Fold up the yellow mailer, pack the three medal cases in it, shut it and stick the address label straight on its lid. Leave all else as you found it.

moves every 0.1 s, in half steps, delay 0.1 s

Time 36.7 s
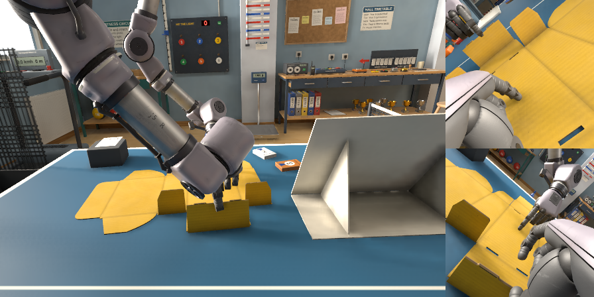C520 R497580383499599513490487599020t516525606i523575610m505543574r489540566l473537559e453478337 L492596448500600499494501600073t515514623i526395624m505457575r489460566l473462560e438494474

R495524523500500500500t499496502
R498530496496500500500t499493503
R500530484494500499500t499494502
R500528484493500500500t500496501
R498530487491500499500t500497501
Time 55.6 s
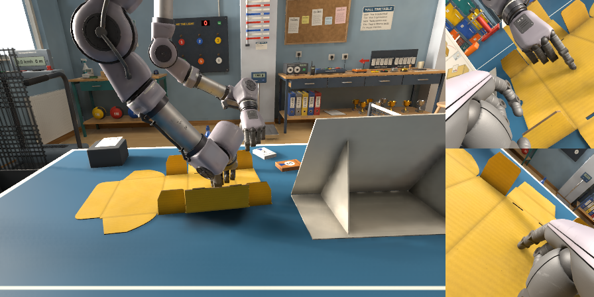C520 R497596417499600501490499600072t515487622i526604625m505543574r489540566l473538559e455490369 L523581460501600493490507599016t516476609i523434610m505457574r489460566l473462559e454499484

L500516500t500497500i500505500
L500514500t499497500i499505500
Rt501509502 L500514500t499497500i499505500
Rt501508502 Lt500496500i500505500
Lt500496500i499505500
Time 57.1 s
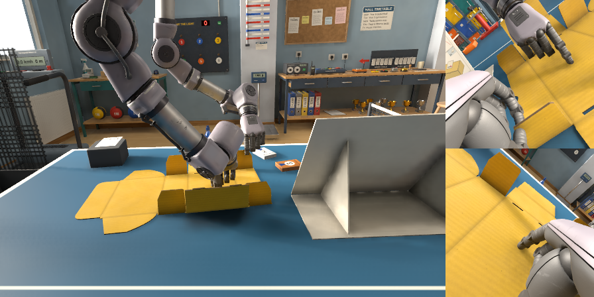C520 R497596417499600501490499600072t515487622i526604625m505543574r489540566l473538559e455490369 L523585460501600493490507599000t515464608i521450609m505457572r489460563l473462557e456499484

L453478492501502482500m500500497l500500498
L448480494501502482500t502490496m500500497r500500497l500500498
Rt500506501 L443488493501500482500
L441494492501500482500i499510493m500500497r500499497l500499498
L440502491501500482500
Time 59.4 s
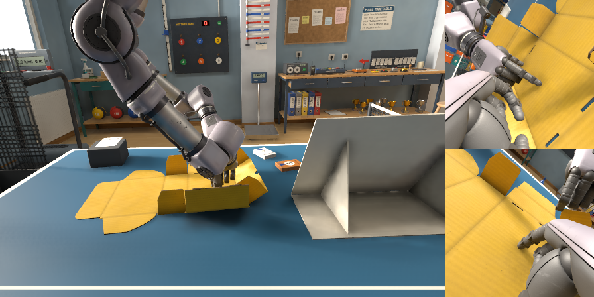C520 R497596417499600501490499600073t515486622i526604625m505543574r489540566l473538559e455490369 L498583457534594496492507599011t515473609i522438610m505456570r489460563l473462556e424488478

Lt501511501i501489500
Rt500506502 Lt501507500
Lt500503499
Lt500499499
Rt500506501 Lt500498500
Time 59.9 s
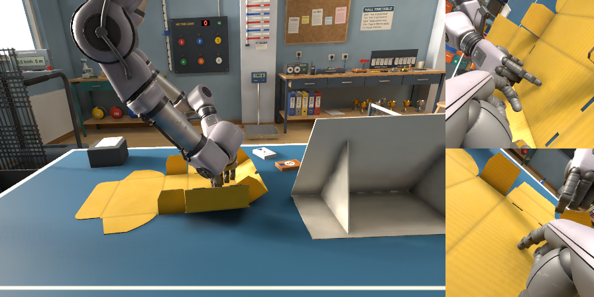C520 R497596417499600501490499600073t515486622i526603625m505543574r489540566l473538559e455490369 L498583457534594496492507599028t516484608i523425610m505457574r489459566l473462559e424488478

Lt500498500
L502488501
L504458505
Rt500506502 L503438518500500504500
Rt500506501 L493442542497502510500
Rt500506502 L484460568495502516500
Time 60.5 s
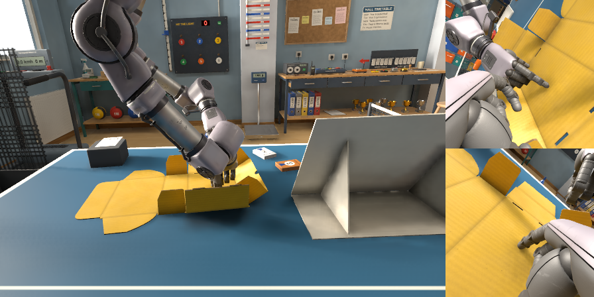C520 R497596417499600501491499600073t515486622i526604625m505543574r489540566l473538559e455490369 L499575459533594496492507599026t516483608i523425610m505457574r489459566l473462559e421486480

L472482588494500522500
L468496598492500525500
L467502604492500525500
L468512598493502524500
L469532589494502525500
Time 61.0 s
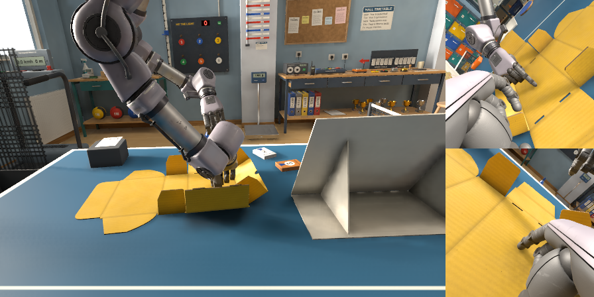C520 R497596417499600501491499600073t515486622i526603625m505543574r489540566l473538559e455490369 L491570481515598490491511599026t516482608i523425610m505457574r489459566l473462559e421483504

L478556571496500518500
Rt501506501 L488580539498500511500
L494582513
L499548497
hold
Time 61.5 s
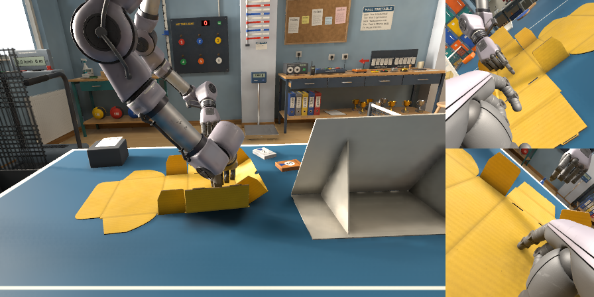C520 R497596417499600501490499600072t515487622i526604625m505543574r489540566l473538559e455490369 L486586496501599485490515598026t516482608i523425610m505457574r489459566l473462559e433488510

hold
hold
hold
hold
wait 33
L500516500
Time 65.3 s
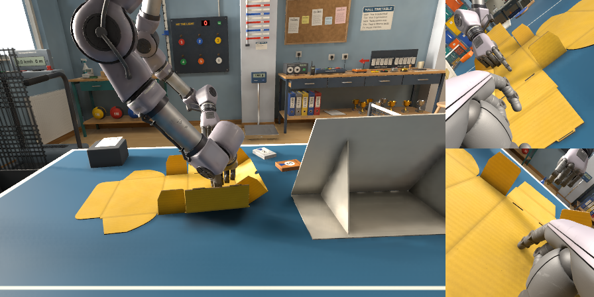C520 R497596417499600501490499600072t515487622i526604625m505543574r489540566l473538559e455490369 L486587496501599486490514599026t516482608i523425610m505457574r489459566l473462559e434489510

L501532498
Rt500506501 L502540497
L499538497
L498538499
L499536497
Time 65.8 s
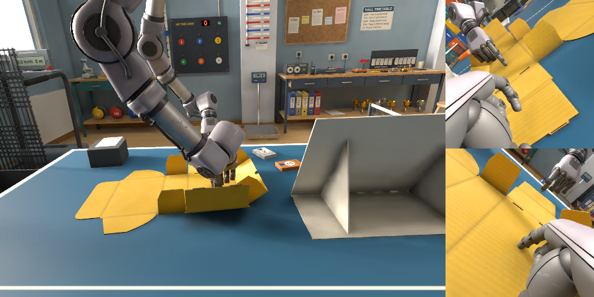C520 R497596417499600501490499600072t515487622i526605625m505543574r489540566l473538559e455490369 L486595495501599486490514599026t516482608i523425610m505457574r489459566l473462559e440492508

L501522491
L500508488
L501508482
L501506479t499499501
L500500484
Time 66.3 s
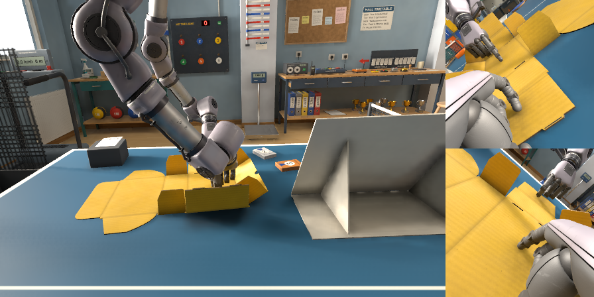C520 R497596417499600501490499600073t515486622i526604625m505543574r489540566l473538559e456490369 L486599494501599488490513599027t516483608i523425610m505457574r489459566l473462559e443493506

L499490490
L500472493t499498501
L499458490
L500452481
L502452473t500495499
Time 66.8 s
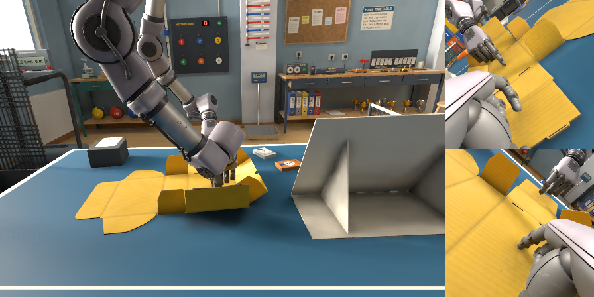C520 R497596417499600501490499600073t515486622i526604625m505543574r489540566l473538559e455490369 L486594492501599487491513599029t515485609i523425610m505457574r489459566l473462559e438492506

L503456464t501494499
L505462456t501493499
L503472453t501493499
L504480447t501492499
L504490444t500492499
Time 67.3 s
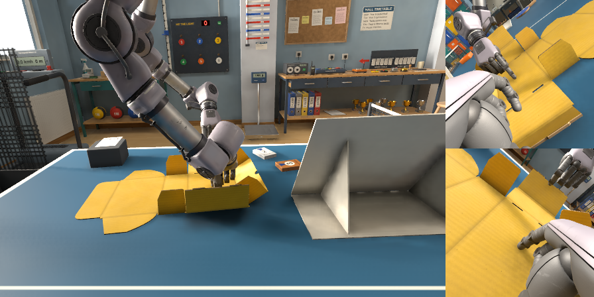C520 R497596417499600501490499600073t515486621i526603625m505543574r489540566l473538559e456490369 L487583484501599488490513599029t515485609i523425610m505457574r489459566l473462559e429488503

L504498439t500492500
L503508441t500493500
L502518450t500497501
L501520475500500500500t500500501
L501524503504500500500
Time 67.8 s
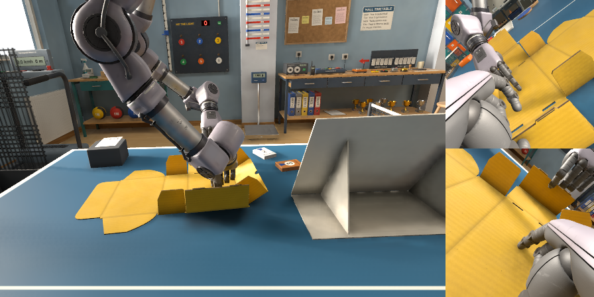C520 R497596417499600501490499600072t515486622i526604625m505543574r489540566l473538559e455490369 L488582471501599487490513599021t516477608i523425610m505457574r489459566l473462559e428490494

L498528515507500500500t500502501
L498530515507500500500t500502500
L497532512509500501500t500502500
L500532512509500501500
L500532507511500502500t501501500
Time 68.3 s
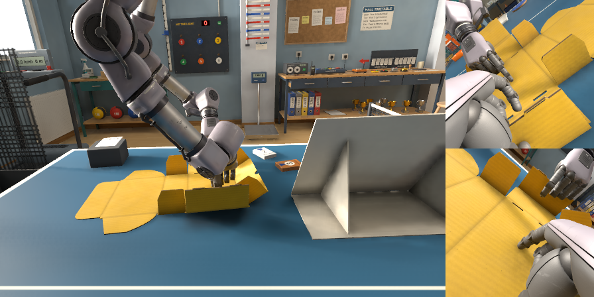C520 R497596417499600501490499600072t515486622i526604625m505543574r489540566l473538559e455490369 L488590473501600493490507599025t515481608i523425610m505457574r489459566l473462559e431491494

L501528503511500502500
L500506496507500500500
L501476491t500499500
L500456481
L501448475
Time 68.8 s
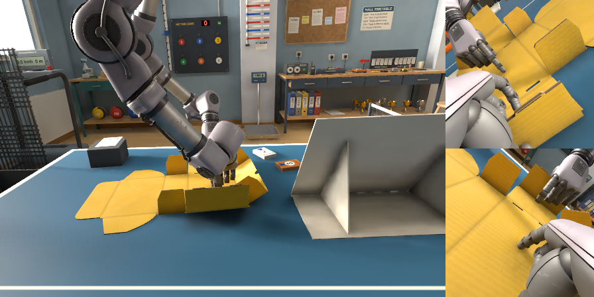C520 R497596417499600501490499600072t515486622i526604625m505543574r489540566l473538559e455490369 L488593474500600500490500600027t516483609i523425610m505457574r489459566l473462559e432492492

L504444467496500500500
L503446460491500499500t500497499
L504454451488500500500l500500501
L506462445486500501500t499495498
L505472438486498501500l500501501
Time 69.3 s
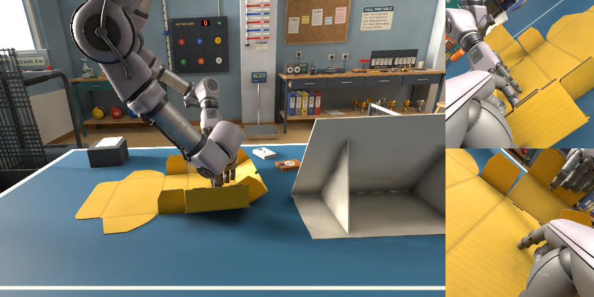C520 R497596417499600501490499600072t515486622i526604625m505543574r489540566l473538559e455490369 L489579465501600496491504600029t516485609i523425610m505457574r489459566l473462559e425488488

L505480442487498499500t499493499
L500490493
L495498551
L492492582
L492478579t501497499
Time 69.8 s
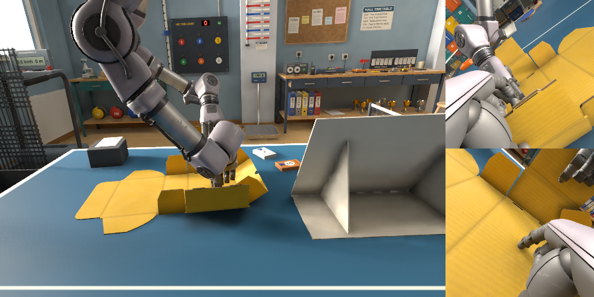C520 R497596417499600501490499600072t515487622i526604625m505543574r489540566l473538559e455490369 L489574461501599488490512599025t515481608i523425610m505457574r489459566l473462560e424487487

L490450559t501499500
Rt501505501 L482430529t501502501
L458444493t500504501
L433476464l500500499
L420500447502500501500
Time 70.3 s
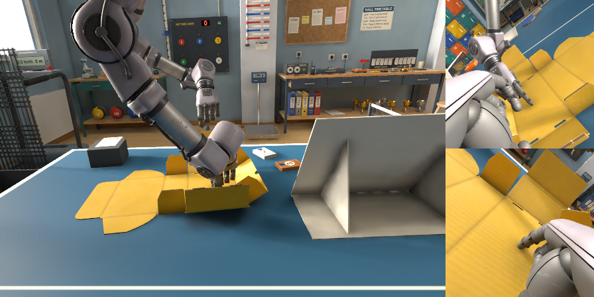C520 R497596417499600501490499600072t515487622i526604625m505543574r489540566l473538559e455490369 L484561472501599488490512599024t516480609i523425610m505457574r489459566l473463560e416480501

L419510444
L419514441
L421518445
L439542458
L458560472
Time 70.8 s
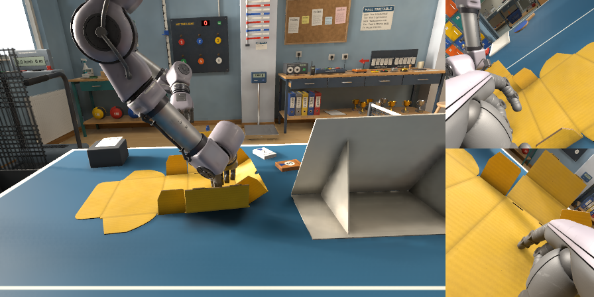C520 R497596417499600501490499600072t515487622i526604625m505543574r489540566l473538559e455490369 L463564458501599489490511599026t515482609i523425610m505457574r489459566l473463559e403469487

L484544488
L493516496502500501500
hold
hold
hold
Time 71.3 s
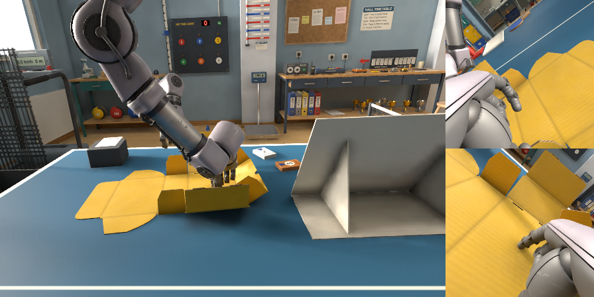C520 R497596417499600501490499600072t515487622i526604625m505543574r489540566l473538559e455490369 L457572454501599490490510599026t515482609i523425610m505457574r489459566l473463559e404471482

hold
hold
hold
hold
Rt500505501
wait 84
L501516503t500496500i500503500
L501532503t500493500i500505500
L501536503i500505500
L501534503t500497500i500505500
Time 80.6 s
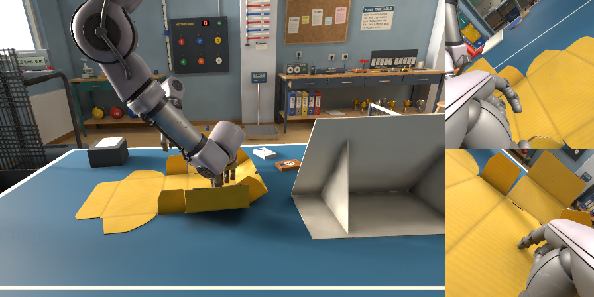C520 R497596417499600501490499600072t515487622i526604625m505543574r489540566l473538559e455490369 L457576454501599489490511599019t515477609i523429610m505457574r489459566l473463559e405473482

L501528503i500505500
L499520502i500505500
L499516502t500499500i500505500
L500516500t500497500i500505500
L500516500t500496500i500505500
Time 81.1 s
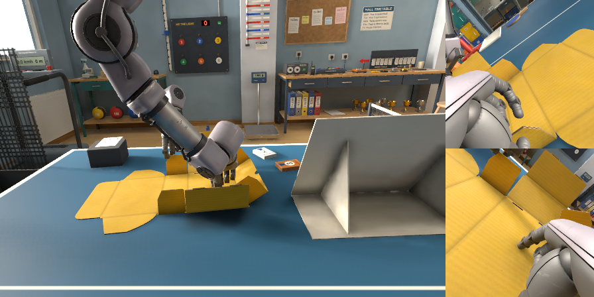C520 R497596417499600501490499600072t515487622i526604625m505543574r489540566l473538559e455490369 L457583455501599490490510599013t516475609i522437610m505457574r489459566l473463559e409476481

L500514500t500496500i500505500
L502508501t500496500i500505500
Lt500497500i500505500
Lt500496500i500505500
Lt500496500i500505500
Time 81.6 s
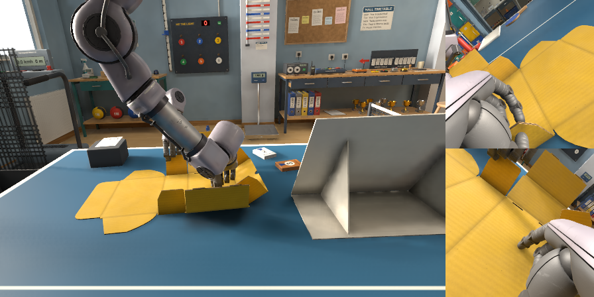C520 R497596417499600501490499600072t515487622i526604625m505543574r489540566l473538559e455490369 L457585455501599490490511599003t516469609i522445610m505457574r489459566l473463559e411478481

Lt500495500i500505500
Lt500495500
Lt500495499
Lt500498498i500503498
Lt501495496i500507495m500500498r500500498l500499498
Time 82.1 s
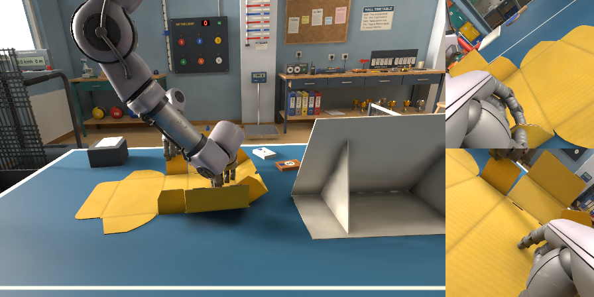C520 R497596417499600501490499600072t515487622i526604625m505543574r489540566l473538559e455490369 L457585455501599490490510599000t515464609i521449610m505457574r489459566l473463559e411478481

L503498499t501491495i499510493m500500497r500500497l500500497
L518488501498500496500m500500497r500500497
L534478502496500495500t501489495i499510494m500500497r500500497l500500498
L547478503496502495500m500500497r500500497l500500498
L555482503497502493500m500500497l500500498
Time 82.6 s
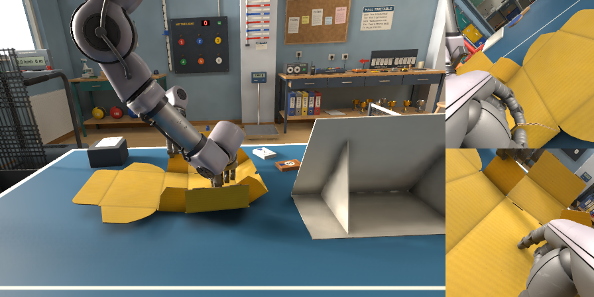C520 R497596417499600501491499600072t515487622i526604625m505543574r489540566l473538559e455490369 L461582454503599488490513599000t516464609i521451609m505457570r489459561l473462556e411478481

L559488503495500492500t501489494m500500497r500499497l500500498
L561494504495500492500
L561502504497500493500i499509494m500500497r500499497l500499498
L561510504496502495500
L556518504494502494500
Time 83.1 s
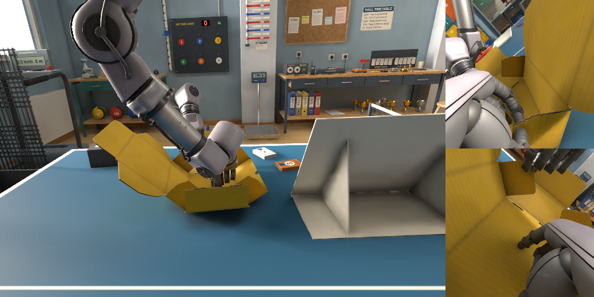C520 R497596417500600501491499600072t515487622i526604625m505543574r489540566l473538559e455490369 L475580455507598484491516598000t517465609i521451609m505457565r488458557l473462553e416482482

L553526504495502492500m500499498r500499499l500499499
L547532503497500493500
L540536503496500495500
L522524502
hold
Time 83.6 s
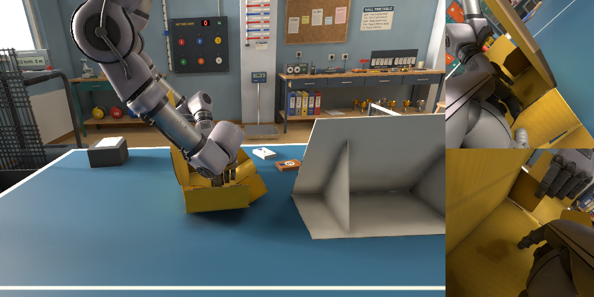C520 R497596417499600501491499600072t515487622i526604625m505543574r489540566l473538559e455490369 L487587455512597480492521598000t517465609i521451609m505456563r488457556l472461552e427490483

L502504501
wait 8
Lt499489494i499508496m500499500l500499499
hold
hold
hold
hold
hold
hold
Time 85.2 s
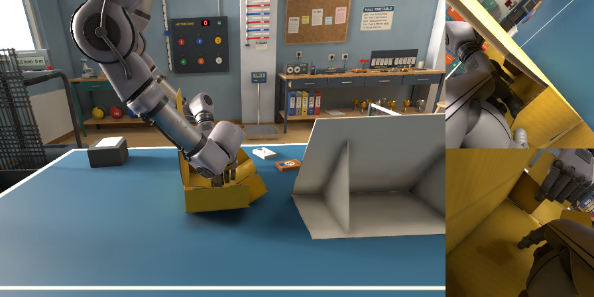C520 R497596417499600501491499600072t515487622i526604625m505543574r489540566l473538559e455490369 L487588455512597480492521598000t516464609i521450609m505455563r488457556l472460551e429491483

hold
hold
hold
hold
hold
hold
Rt499506501
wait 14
R500472496
R503426490500498500500
R515398483507500504500t500500501i500501500
R525396471514500508500t501497501i501511498
R534396460520500510500t501496500i501512497
